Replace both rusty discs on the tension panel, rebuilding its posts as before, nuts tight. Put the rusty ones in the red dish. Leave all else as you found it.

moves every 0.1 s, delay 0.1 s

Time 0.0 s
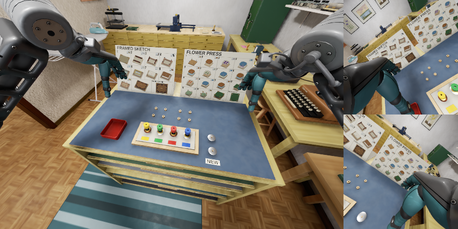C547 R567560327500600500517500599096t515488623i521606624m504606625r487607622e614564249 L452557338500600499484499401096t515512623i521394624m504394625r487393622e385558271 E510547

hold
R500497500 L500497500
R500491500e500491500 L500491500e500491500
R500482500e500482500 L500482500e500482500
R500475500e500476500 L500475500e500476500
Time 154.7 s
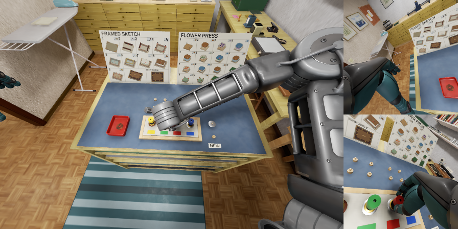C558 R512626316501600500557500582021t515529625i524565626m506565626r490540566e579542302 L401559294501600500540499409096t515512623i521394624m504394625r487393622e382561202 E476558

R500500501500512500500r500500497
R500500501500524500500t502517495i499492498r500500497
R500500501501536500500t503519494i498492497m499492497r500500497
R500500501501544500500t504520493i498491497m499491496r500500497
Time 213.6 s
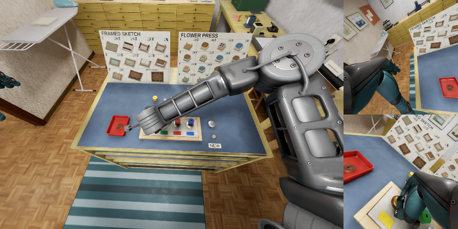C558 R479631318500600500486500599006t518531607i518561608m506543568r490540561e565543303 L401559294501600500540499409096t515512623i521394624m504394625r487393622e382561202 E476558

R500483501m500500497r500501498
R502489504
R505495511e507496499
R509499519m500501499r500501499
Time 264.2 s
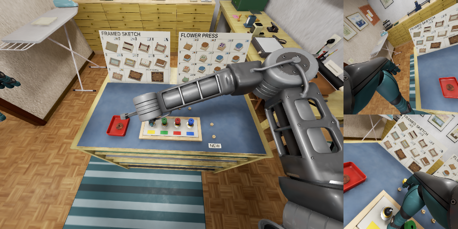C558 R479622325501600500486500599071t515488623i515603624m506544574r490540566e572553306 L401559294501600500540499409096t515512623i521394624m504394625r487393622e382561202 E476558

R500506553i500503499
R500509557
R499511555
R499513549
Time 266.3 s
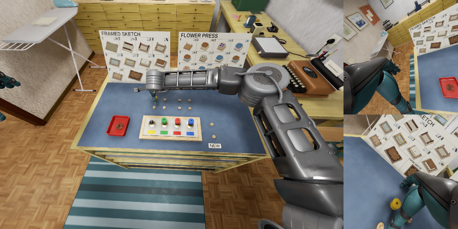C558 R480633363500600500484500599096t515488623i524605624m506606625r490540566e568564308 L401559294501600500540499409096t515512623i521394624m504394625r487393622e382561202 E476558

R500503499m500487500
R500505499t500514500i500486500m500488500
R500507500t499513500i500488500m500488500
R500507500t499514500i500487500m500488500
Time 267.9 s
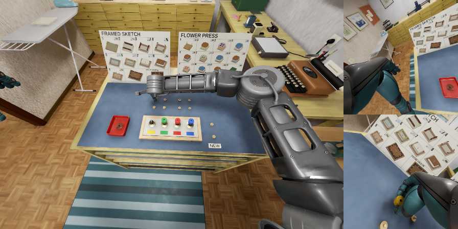C558 R480638362500600500484500599026t515526624i524567625m506567625r490540566e567566308 L401559294501600500540499409096t515512623i521394624m504394625r487393622e382561202 E476558

Rt500504500i500495500m500496500
Rt500505500i500494500m500495500
Rt500500499i500493500m501500500
Rt500506499i500497499m500497499r500500499
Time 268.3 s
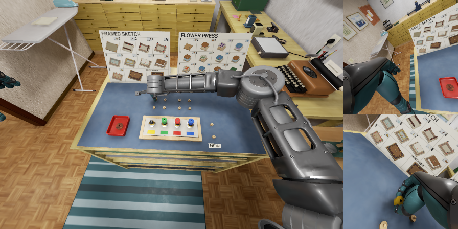C558 R480638362500600500484500599021t515527625i524562626m506564626r490540566e567566308 L401559294501600500540499409096t515512623i521394624m504394625r487393622e382561202 E476558

Rt501515496i499495497m500494497r500500497
Rt502521494i498493496m499491496
R500499500t502516496i499494498m500493497r500500497
R500496500t502516495i499492498m500492497r500500497
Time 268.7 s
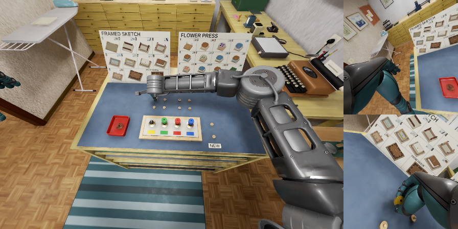C558 R480638362500600500484500599019t515529624i524562625m506564625r490540564e567566308 L401559294501600500540499409096t515512623i521394624m504394625r487393622e382561202 E476558

R500492500r500500497
R500488500t501517495r500500497
R500486499500496499500r500500497e503490499
R500485496500489499500m499491496
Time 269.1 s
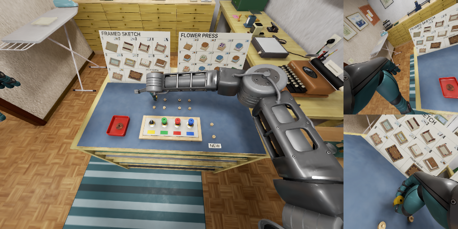C558 R480634362500600500484500599019t515529624i524562625m506564625r490540560e568565308 L401559294501600500540499409096t515512623i521394624m504394625r487393622e382561202 E476558

R500485489500483500500t502518495i498491497r500501497
R500486481499481500500
R500487474499481500500t502519494
R500488468500481500500m500491497r500501499
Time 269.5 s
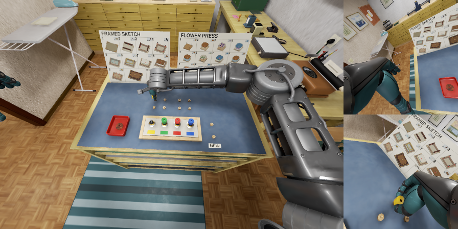C558 R479628355501600500458501591018t515529624i524561625m506564625r490541557e575561308 L401559294501600500540499409096t515512623i521394624m504394625r487393622e382561202 E476558

R500489464500481500500r500502499
R500490462500481500500t502520494i498490497
R500491462499481500500t502521493m500489496
R500493463499481500500
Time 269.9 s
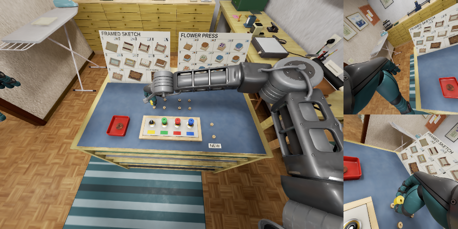C558 R479623340501600500435500576018t515529624i524562626m506564625r490543556e584559307 L401559294501600500540499409096t515512623i521394624m504394625r487393622e382561202 E476558

R500495463499481500500i498489496
R500496463500481500500
R500498465500481500500e509498498
R500500470499481500500e508498498
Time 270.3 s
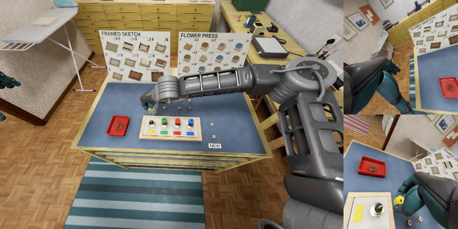C558 R479622326501600501419500558018t515529624i523561625m506564625r490543556e588558306 L401559294501600500540499409096t515512623i521394624m504394625r487393622e382561202 E476558

R500502477499481500500
R500503486499481500500
R500503493500485500500
R500502498500492500500
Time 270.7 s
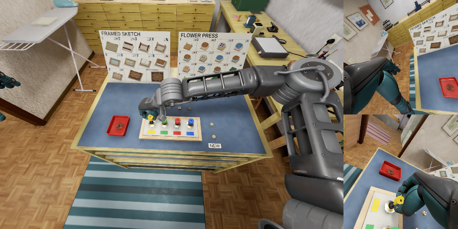C558 R479623318501600500405501532018t515529624i523561625m506564625r490543556e591559305 L401559294501600500540499409096t515512623i521394624m504394625r487393622e382561202 E476558

R500501499
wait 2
R500501499
R500503499
R500504499
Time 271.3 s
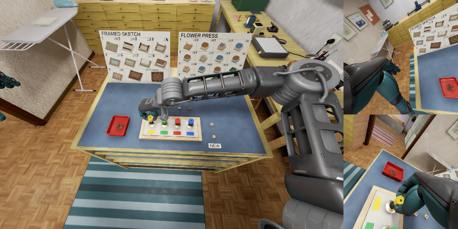C558 R479623317501600500405501530018t515529624i523561625m506564625r490543556e591560305 L401559294501600500540499409096t515512623i521394624m504394625r487393622e382561202 E476558

R500504500
R500505500
R500505500
hold
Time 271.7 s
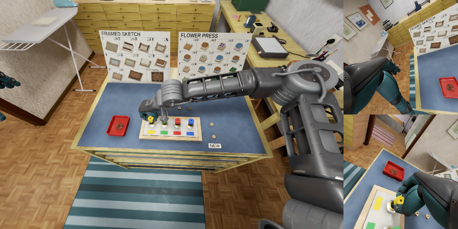C558 R479625317501600500405501530018t515529624i523561625m506564625r490543556e591561306 L401559294501600500540499409096t515512623i521394624m504394625r487393622e382561202 E476558

R500501500
hold
hold
R500500500499511500500
R500500500499523500500
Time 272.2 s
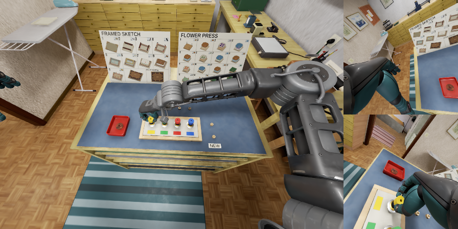C558 R479625317501600500405501530018t515529624i523561625m506564625r490543556e591561306 L401559294501600500540499409096t515512623i521394624m504394625r487393622e382561202 E476558

R500501500500536500500e488497502
R499501500500544500500
R499500500500551500500
R499500500500555499500
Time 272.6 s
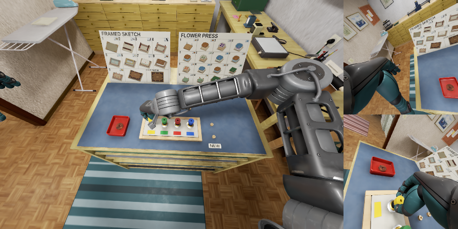C558 R479626318500600499434501575018t515529624i523561625m506564625r490543556e582559307 L401559294501600500540499409096t515512623i521394624m504394625r487393622e382561202 E476558

R499500501500556499500
R499500501500557499500
R499500501500557500500i499490497m499489495
R499501501500557499500e449498492
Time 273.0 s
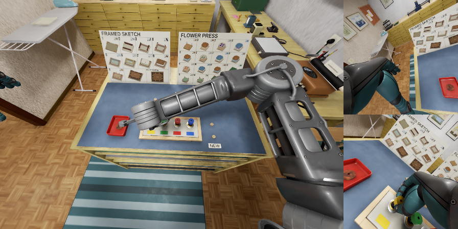C558 R478625318500600499508501600018t515529624i523561625m506564625r490543556e562559307 L401559294500600500540499409096t515512623i521394624m504394625r487393622e382561202 E476558

R500501501500557499500e450489487
R500500500500557499500e453486484
R500500500500557499500e458489483
R500500500500557499500e465494484
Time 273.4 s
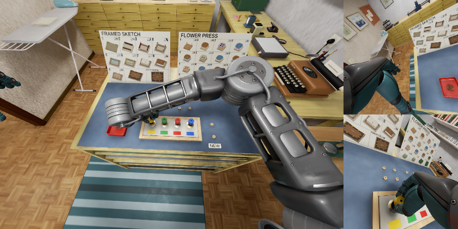C558 R479625318500600500571500571018t514529624i524561625m506564625r490543556e548556303 L401559294500600500540499409096t515512623i521394624m504394625r487393622e382561202 E476558

R500500501500556500500e473501488
R500500501500556500500
R500500500500557500500
R500500500500557500500
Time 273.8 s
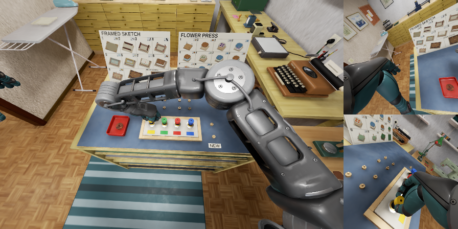C558 R479625318501600500600499498018t514529624i524561625m506564625r490543556e536556298 L401559294501600500540499409096t515512623i521394624m504394625r487393622e382561202 E476558

R501500500500556501500
R501500500500556501500
R500500500500557501500
R500500500499557500500e533501513
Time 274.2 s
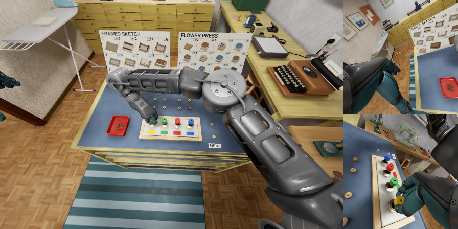C558 R479625318501600500560500420018t515530624i524561625m506564625r490543556e541564302 L401559294501600500540499409096t515512623i521394624m504394625r487393622e382561202 E476558

R500500500500557500500
R500500500500557500500
R500500500500557501500
R500500500500556501500t504521493
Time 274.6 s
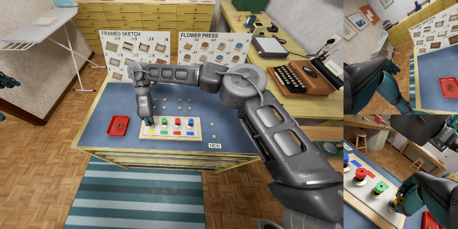C558 R479625318502600500484500401018t515530624i524561625m506564625r490543556e560562307 L401559294501600500540499409096t515512623i521394624m504394625r487393622e382561202 E476558

R500500500501556501500
R500500500501557501500
R500500500501555501500
R500500499500552501500
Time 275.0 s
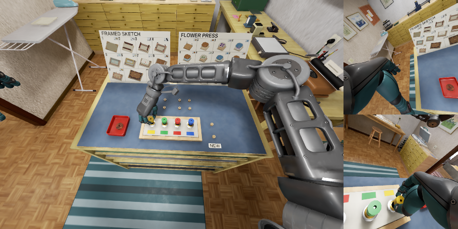C558 R479625318502600500424501435018t516530624i524561626m506564625r490543556e576557307 L401559294501600500540499409096t515512623i521394624m504394625r487393622e382561202 E476558

R500500499500546501500
R499500499500537501500
R500500499500526500500
R500500499500513500500
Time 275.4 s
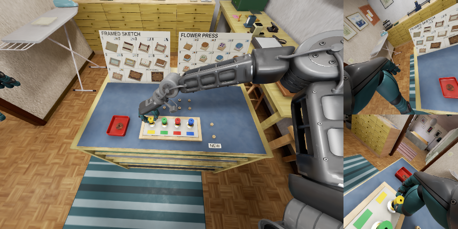C558 R479625317501600499400500495018t516529624i524561625m506563625r490543556e582541301 L401559294501600500540499409096t515512623i521394624m504394625r487393622e382561202 E476558

hold
hold
hold
R500500501500499500500t501512497i499494498m500494498
R500500501500498500500t500501500i500499500m500499500
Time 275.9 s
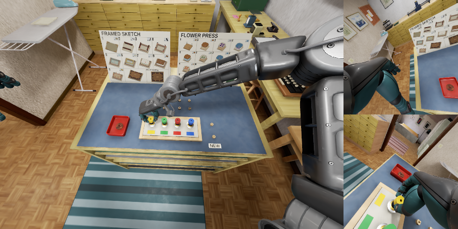C558 R479625317500600499400500507018t516529624i524561625m506563625r490543556e580535299 L401559294501600500540499409096t515512623i521394624m504394625r487393622e382561202 E476558

R500500501500493500500t500498500i500502500m500502500
R500500501500487500500t500497500i500504500m500504500
R500500501500474500500t499494500i500509500m500507500r500499502
R500500501501461500500t499494500i499509500r500499505
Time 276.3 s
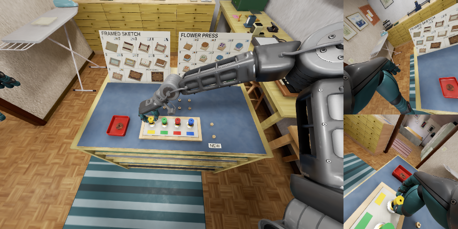C558 R479625317500600499400500497023t517527625i524564626m506566625r490543556e582540301 L401559294501600500540499409096t515512623i521394624m504394625r487393622e382561202 E476558

R500501501500452500500t499496500i499505500r500499505
R500500500500448500500t499500500m501501500r500499505
R500500500499446501500r500499505
R500500500500446500500r500499504e452516502
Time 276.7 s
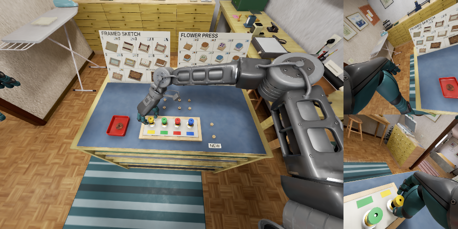C558 R479625318501600500421501439035t516521625i524571626m506571625r490542561e577558307 L401559294500600500540499409096t515512623i521394624m504394625r487393622e382561202 E476558

R500501500500446500500r500499503
R500500500500445500500
R500500500500445500500
R500500500501446499500
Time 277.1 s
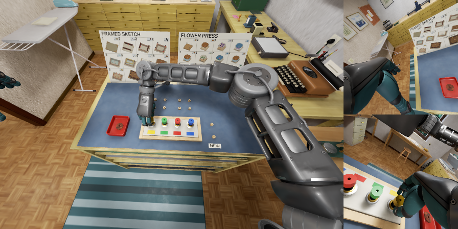C558 R479626318499600499496499400034t515523625i524571626m507571625r490540566e552565306 L401559294500600500540499409096t515512623i521394624m504394625r487393622e382561202 E476558

R500500500502446499500
R500500500502446499500
R500500501501446500500e474489487
R500500501501445500500
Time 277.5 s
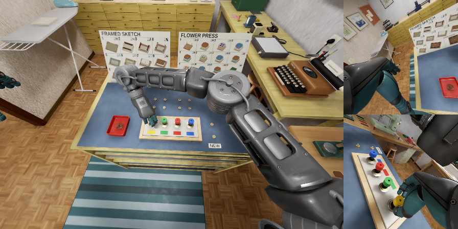C558 R479625318500600499559499419034t515523625i524571626m507571625r490540566e540565302 L401559294500600500540499409096t515512623i521394624m504394625r487393622e382561202 E476558

R500499501502445500500e490479492
R500500500501446500500e498473493
R500500500501446500500
R500500500500446500500
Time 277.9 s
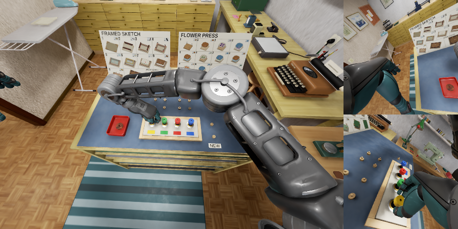C558 R479625318500600499600500493034t515523625i524571626m507571625r490540566e536554298 L401559294501600500540499409096t515512623i521394624m504394625r487393622e382561202 E476558

R500500500500446500500
R500500500500447500500
R500500500500447500500
R500500500500446500500
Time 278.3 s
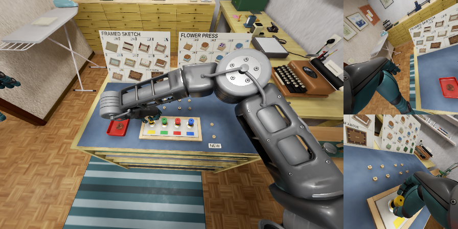C558 R479625318500600500582500557034t515523625i524571626m507571625r490540566e543548299 L401559294501600500540499409096t515512623i521394624m504394625r487393622e382561202 E476558

R500499500500446501500
R500500499500446501500
R500500499500447500500
R500500500500447500500
